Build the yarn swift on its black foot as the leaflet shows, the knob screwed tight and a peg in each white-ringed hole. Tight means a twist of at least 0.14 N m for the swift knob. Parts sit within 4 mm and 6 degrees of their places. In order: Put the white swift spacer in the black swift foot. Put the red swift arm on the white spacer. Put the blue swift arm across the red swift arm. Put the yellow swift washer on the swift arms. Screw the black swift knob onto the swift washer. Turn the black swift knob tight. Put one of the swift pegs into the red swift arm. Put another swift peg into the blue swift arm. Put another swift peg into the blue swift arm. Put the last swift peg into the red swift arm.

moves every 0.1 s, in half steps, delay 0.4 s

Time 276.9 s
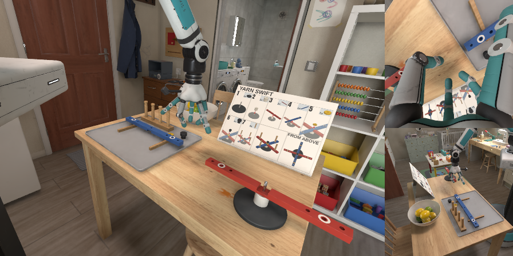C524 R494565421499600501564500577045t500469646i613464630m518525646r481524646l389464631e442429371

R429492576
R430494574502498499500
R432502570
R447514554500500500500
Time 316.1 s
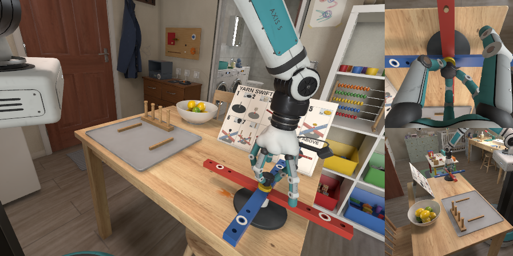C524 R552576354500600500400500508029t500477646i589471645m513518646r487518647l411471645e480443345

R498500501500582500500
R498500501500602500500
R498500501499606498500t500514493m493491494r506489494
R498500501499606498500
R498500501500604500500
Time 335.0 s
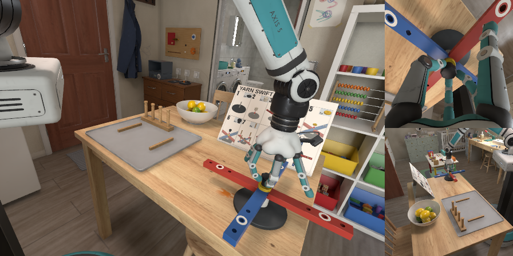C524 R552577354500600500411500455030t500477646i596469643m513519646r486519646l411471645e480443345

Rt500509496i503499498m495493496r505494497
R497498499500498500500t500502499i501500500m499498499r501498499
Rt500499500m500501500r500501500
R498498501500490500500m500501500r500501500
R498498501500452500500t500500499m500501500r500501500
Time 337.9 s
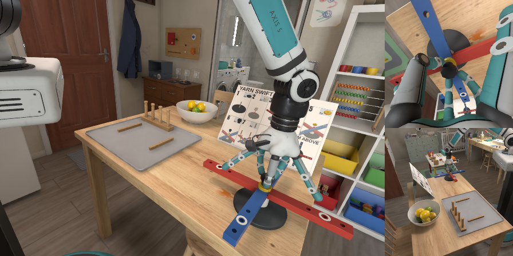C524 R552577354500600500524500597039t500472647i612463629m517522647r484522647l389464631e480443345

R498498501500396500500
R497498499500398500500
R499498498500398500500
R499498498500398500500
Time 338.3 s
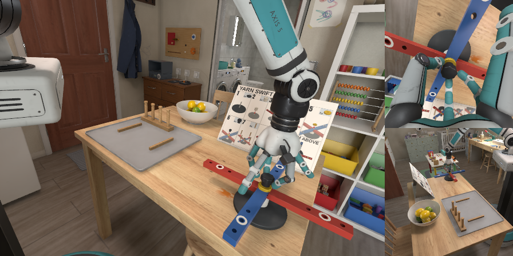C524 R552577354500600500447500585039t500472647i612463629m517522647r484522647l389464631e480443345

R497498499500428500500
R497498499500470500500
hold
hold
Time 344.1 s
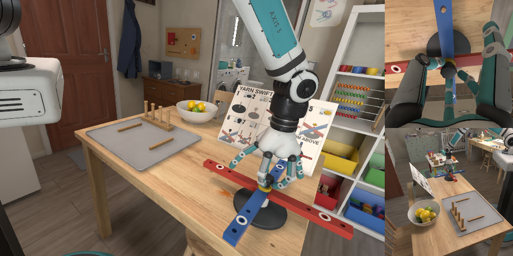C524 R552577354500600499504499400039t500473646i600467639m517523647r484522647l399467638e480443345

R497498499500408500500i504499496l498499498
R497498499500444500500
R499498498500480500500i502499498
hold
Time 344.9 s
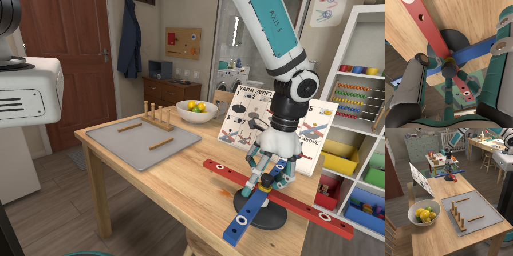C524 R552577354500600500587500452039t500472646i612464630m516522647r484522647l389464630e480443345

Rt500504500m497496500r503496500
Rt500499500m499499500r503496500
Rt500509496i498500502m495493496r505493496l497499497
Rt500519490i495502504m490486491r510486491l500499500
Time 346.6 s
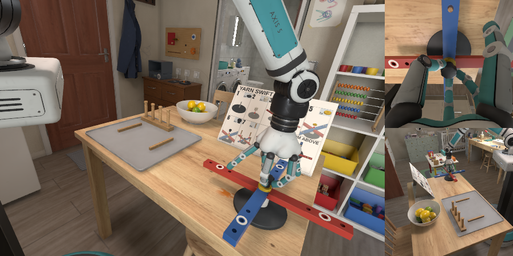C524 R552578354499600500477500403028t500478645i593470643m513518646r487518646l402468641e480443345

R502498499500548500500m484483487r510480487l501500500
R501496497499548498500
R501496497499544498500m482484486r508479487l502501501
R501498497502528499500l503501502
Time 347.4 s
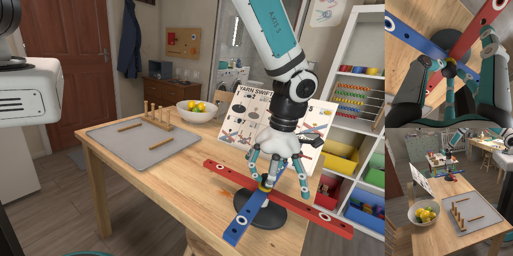C524 R552578354500600499415499448028t500478645i590471645m517516646r491519646l405469643e480443345

Rt501511495i499500500m486493494r501487495
Rt500485506i498501500m503517505r486513506l503501501
Rt500452507i497501501m520533507r473531507l506502502
Rt500442503i497501501m535552501r460549501l506502502
R497498499t500455496
Rt500476494m519526493r481525493
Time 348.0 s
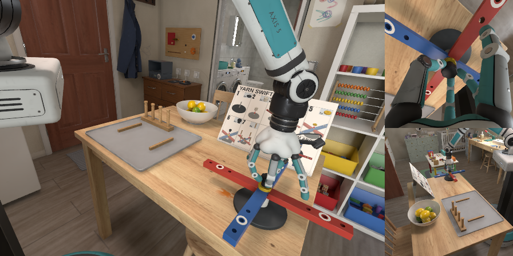C524 R552577354500600500414500449032t500476647i589471645m516518647r489521647l408470645e480443345

Rt500488496
hold
Rt500496499
R498494501t500505500i497501501m499499500r501499500l502501500
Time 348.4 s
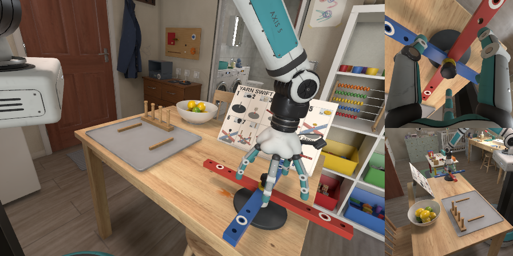C524 R552577354500600500413500450152t500416649i586472646m549568649r451568649l414472646e480443345

R496472502t500511500i494502500m497496500r503496500l505502500
R491450509500498500500t500512500i491503500m495494500r505493500l508503500
R475444535500490500500t500509500i491503500m495492500r506492500l509503500
R457452562500482500500t500506500i491503500m494492500r506492500l510503500
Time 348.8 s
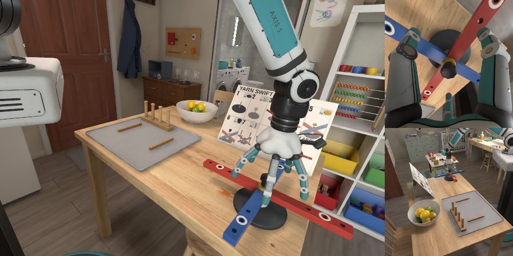C524 R552577354500600500414500450158t500411647i586472646m552572647r448572647l415472647e480443345

R447470576498478501500t500505500i490503500m494492500r506492500l510503500
R443486583498478501500t500504500i489503500m494492500r506491500l510503500
R442494585500476500500t500505500i489503500m494492500r506491500l510503500
R442494585503476501500t500506500i490503500m494491500r506491500l511503500
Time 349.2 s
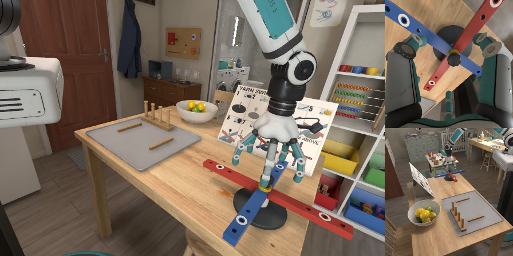C524 R547567362500600500417500444137t500425647i574476647m546563647r455562647l426476647e473434348

R440494584501476502500t500507500i490504500m494491500r507491500l511503500
R441494583500476500500t500507500i489504500m494491500r507491500l511504500
R442494585502476499500t500508500i489504500m493491500r507491500l511504500
R442494585503476501500t500508500i489503500m493491500r507491500l511504500
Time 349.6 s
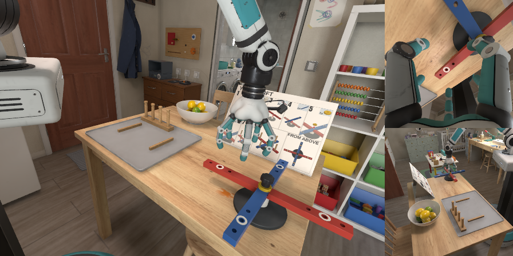C524 R535565381500600500429500430116t500431647i561480647m538553647r462552647l438480647e467429357

R441494583501476502500t500508500i489503500m493491500r507491500l511504500
R443492583500476500500t500508500i489504500m493491500r507490500l511504500
R441492583500476500500t500509500i489504500m493491500r507490500l511503500
R441494583501476502500t500510500i489504500m493490500r507490500l511503500
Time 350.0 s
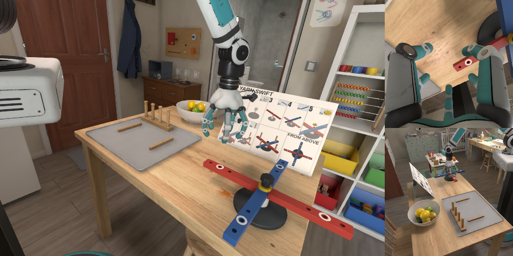C524 R522564400500600500443500418092t500441647i548484647m531542647r470541647l452484647e460427366

R443494583503476501500t500511500i489504500m493490500r507491500l511503500
R443494583503476501500t500511499i488504499m493490499r507491499l511504499
R444492584501478502500t500511499i494502499m496495499r504495499l506502499
R441494583500478500500t500511500i495501500m496495500r503496500l505502500
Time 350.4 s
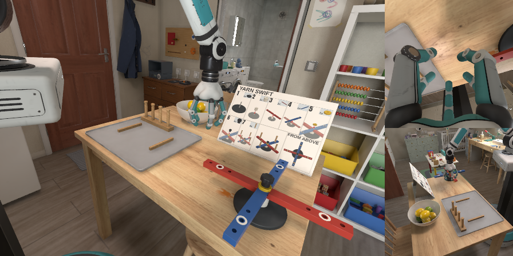C524 R509563419500600499460499408066t500452647i535489647m522531647r479530647l465488647e453426375

R441494583502476499500t500511500m498497500l503501500
R443494583503476501500t500502499i496501499m498497499r502497499l504501499
R443492583501476502500t500510496i484505493m490486493r509486493l516505493
R443492583500476500500t500503500i499500500m500499500r500499500l501500500
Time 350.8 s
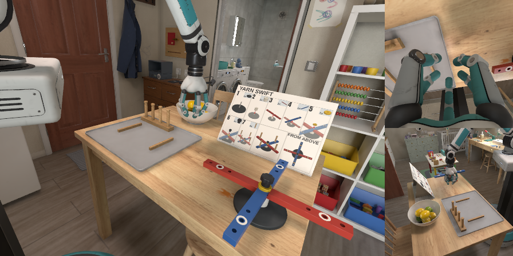C524 R496562438500600499477499403043t500466647i526492646m516523647r485522647l474492646e447427384

R441494583502476499500l497499502
R443496583503476501500t500498501i504499502m502503502r498503502l496499502
R446502579501478502500t500501500i504499501m502503501r498503501l496499501
R450510570500480500500t500501501
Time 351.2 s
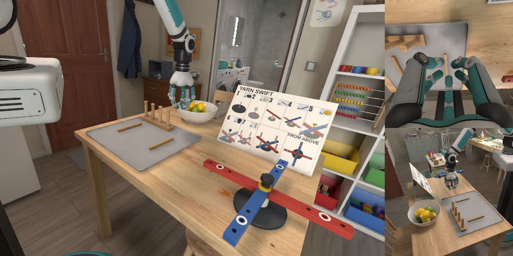C524 R485561455500600499493499400024t500475645i517495644m510515644r490514644l483494644e442430390

R467518546500486500500t500501501
R486522521503492501500
R496514504
hold
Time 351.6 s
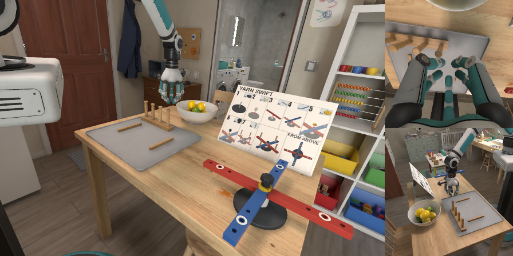C524 R471562475501600499513499401032t500475646i522493646m514519646r486519646l477493646e435438401

hold
hold
hold
R500498496
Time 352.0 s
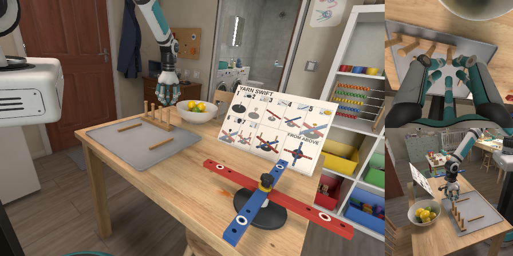C524 R469565478500600500516500401033t500475647i523492646m514520646r486519646l476492646e435440404

hold
R500498496
hold
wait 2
R502518499
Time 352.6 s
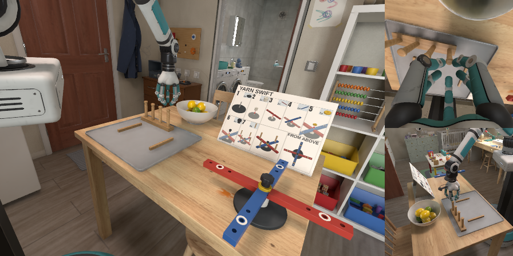C524 R469565478500600500516500401033t500475647i523492646m514520646r486519646l476492646e435440403

R504542500
R503560501
R500564500500500500500
R498552496
R501532497
R501514497
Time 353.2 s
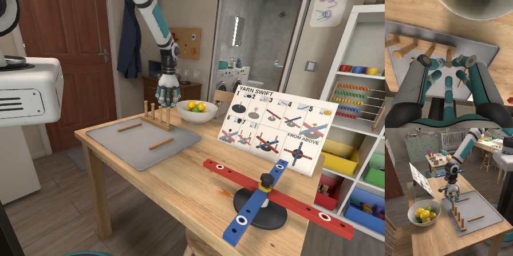C524 R470572478500600500516500401033t500475647i523492646m514520646r486519646l476492646e437446406

hold
hold
hold
Rt500504500i497501500m498498500r502498500l503501500
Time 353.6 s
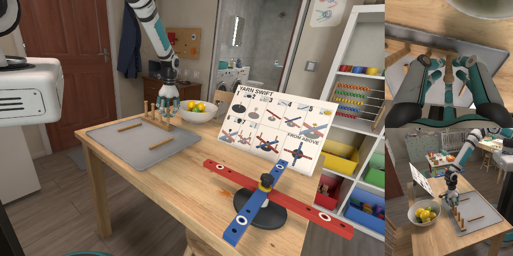C524 R470582478500600499516499401033t500475647i523492646m514520646r486519646l476492646e438451409

Rt500506500i496501500m497496500r503496500l504501500
Rt500506500i496501500l504501500
Rt500506500i496502500m497496500r503496500l504501500
Rt500506500i496502500m497496500r503496500l504502500
Rt500506500i495502500m497496500r503496500l504502500
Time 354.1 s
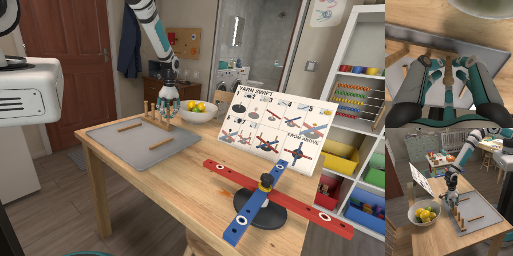C524 R470582478500600500516500401030t500477647i522493646m514519647r486519647l478493646e438451409

Rt500506500i495501500m497496500r503496500l505502500
Rt500501500i495501500m497496500r501499500l505501500
Rt500500499i495501500m500500499l505501500
Ri497501500m500500499l501500500
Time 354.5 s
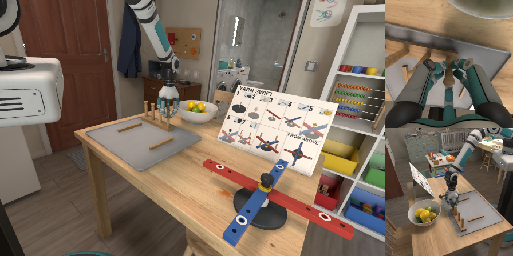C524 R470582478500600500516500401016t500486647i517495647m510514647r490514647l483495647e438451409

Rt500510496i492503495m494491495r507491495l508503495
Rt500516492i484505489m488484489r512484489l516506489
Rt500519489i478507484m485479484r515479484l522507484
hold
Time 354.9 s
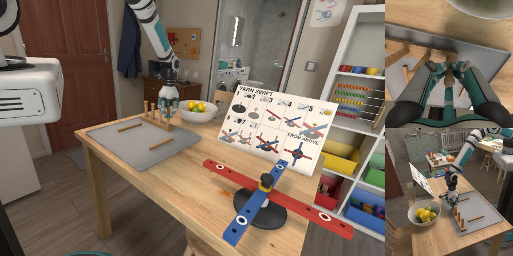C524 R470582478500600500516500401016t500486647i514495648m510513647r490513648l486495648e438451409

Rl521506486
hold
hold
R499480498
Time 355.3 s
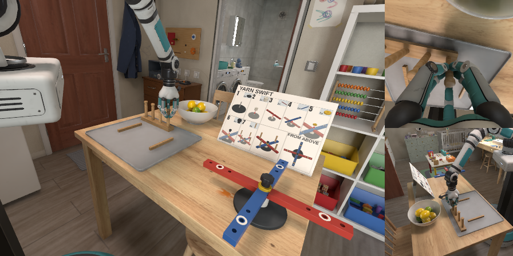C524 R470582478500600500516500401012t500488647i512496646m509512647r491512647l487496646e438451409

R499460498
R501434493
R508418485
R530430458
R550456430
R561474417
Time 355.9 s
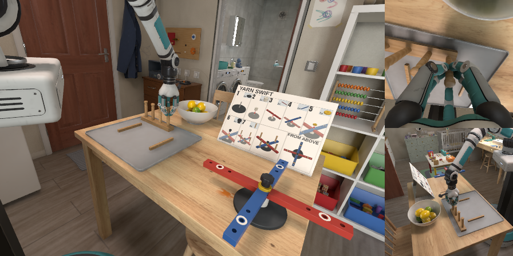C524 R470577478500600500516500401011t500488647i512496646m509512647r491512647l487496646e437446406

R564482414
R563486412
R563486412
R563486412
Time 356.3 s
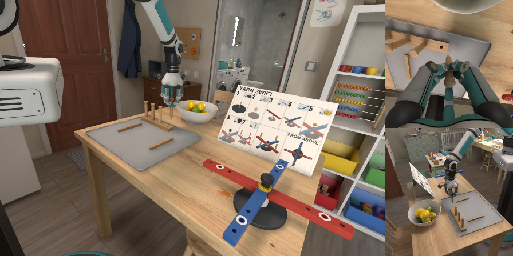C524 R478564467500600500516500401011t500488647i512496646m509512647r491512647l487496646e440435397

R563486412
R561486413
R561488413
R564486414
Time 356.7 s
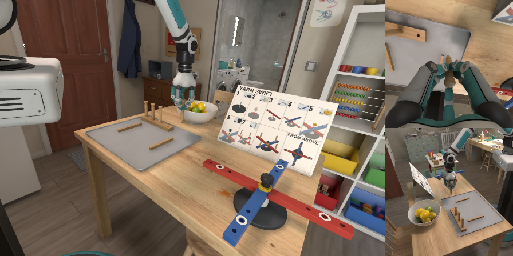C524 R492561449500600500516500401011t500488647i512496646m509512647r491512647l487496646e446429387

R563486412t500517490i479508485m485481485l520507486
R563486412
R563486412
R563486412
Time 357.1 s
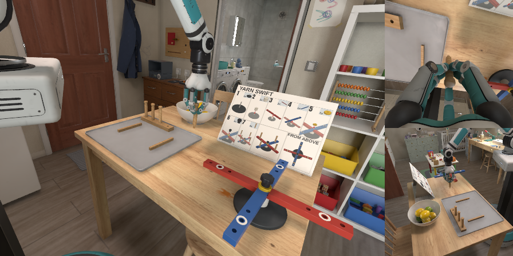C524 R507558430500600500516500401011t500488647i512496646m509512647r491512647l487496646e452426377

R563488412
R561488413
R561488413
R564486414
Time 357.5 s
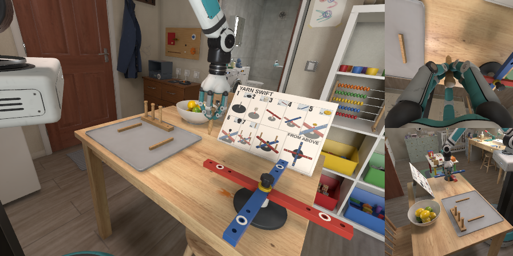C524 R519556413500600500516500401011t500489647i512496646m508512647r491512647l487496646e456425370

R564486414
R563486412
R561488413
R562486415
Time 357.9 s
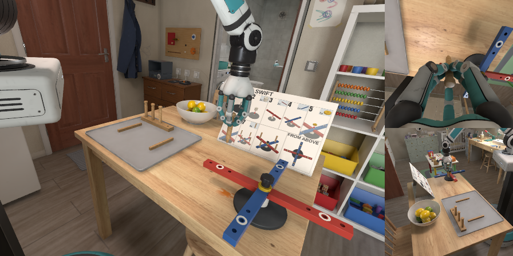C524 R535553392500600500516500401011t500489647i512496646m508512647r491512647l487496646e463426359

R562486415
R561486413
R561488413
R564488414
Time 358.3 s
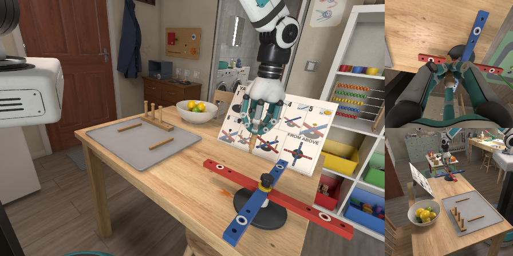C524 R548551375500600500516500401011t500489647i512496646m508512647r491512647l487496646e468429353

R562488415
R561494413
R559506417
R547536434
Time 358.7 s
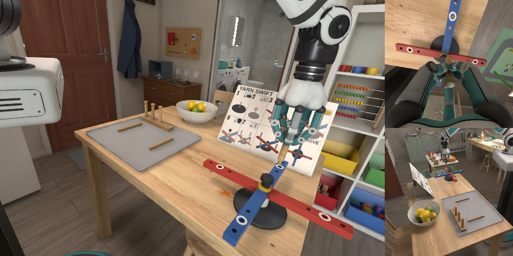C524 R564548354500600500516500401011t500489647i512496646m508512647r491512647l487496646e476437342

R531562455
R516560478
R504542494
R497520499
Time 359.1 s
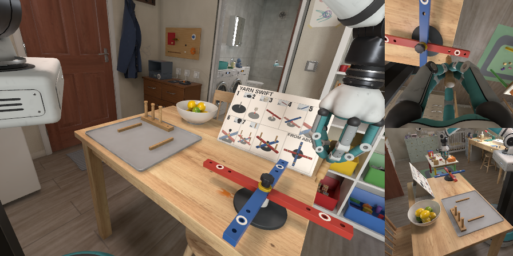C524 R578549335500600500516500401011t500489647i512496646m508512647r491512647l487496646e484450335

hold
hold
Rt500516491m485481485r515479483
hold
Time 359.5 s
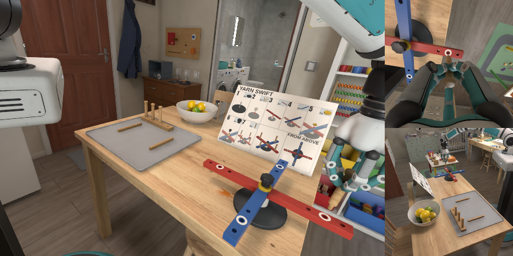C524 R581561331500600500516500401011t500489647i512496646m508512647r491512647l487496646e487458333

hold
R497496504
R496496504
hold
R498498501
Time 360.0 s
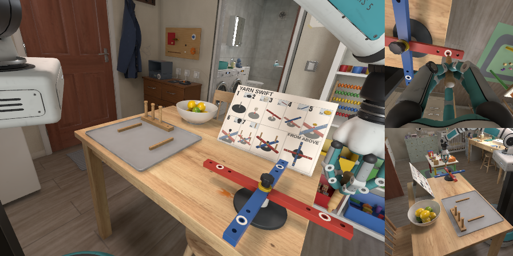C524 R581561331500600500516500401011t500489647i512496646m508512647r491512647l487496646e487458333

R498498501
hold
R496500502497500499500
R496508502496500497500
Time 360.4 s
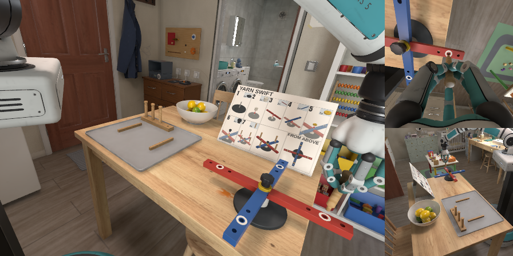C524 R581561332500600500516500401011t500489647i512496646m508512647r491512647l487496646e487457334

R496512504496500497500
R497512504495500498500i479508484l519508487
R496506502
R496502502
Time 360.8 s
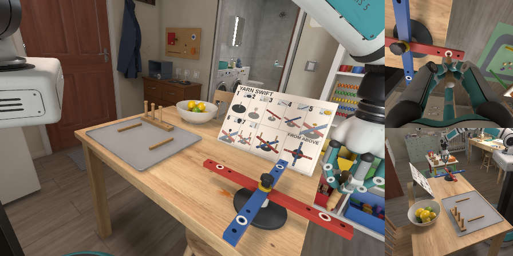C524 R581562332501600498516498401011t500489647i512496646m508512647r491512647l487496646e487457334

hold
hold
R497502499
R499508498
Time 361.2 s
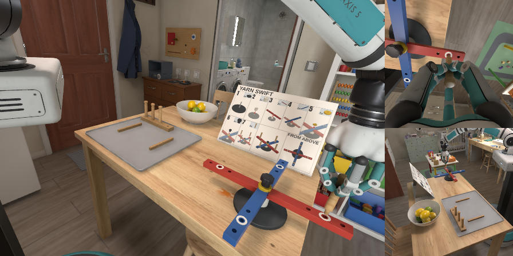C524 R581564332501600496516496401011t500489647i512496646m508512647r491512647l487497646e487458335

R499510498
R497508499
hold
hold
R498498501
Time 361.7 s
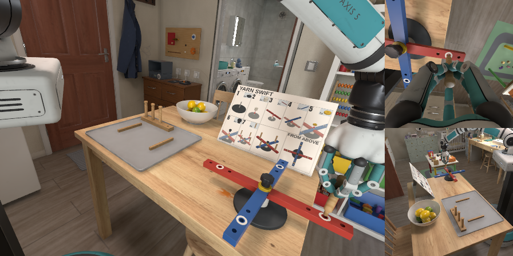C524 R581566332501600496516496401011t500489647i512496646m508512647r491512647l487497646e488459335

hold
hold
R497504499
R497512499
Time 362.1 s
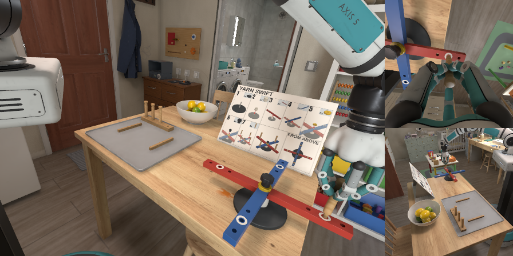C524 R581567332501600496516496401011t500489647i512496646m508512647r491512647l487497646e488459335

R497516499
R498514501
hold
hold
